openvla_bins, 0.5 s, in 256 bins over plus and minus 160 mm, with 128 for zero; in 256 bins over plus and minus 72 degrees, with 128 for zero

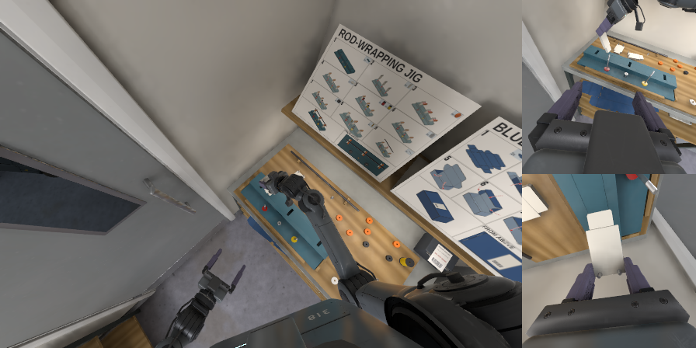R 27 26 844, -42 -8 91, -75 59 -29, 53. L -111 320 686, 47 -57 67, 86 48 -19, 94. Base. Camera 956, 0 -36 -93

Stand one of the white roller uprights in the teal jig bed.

117 119 127 162 105 135 114 128 128 128 128 128 128 255 128 128 128
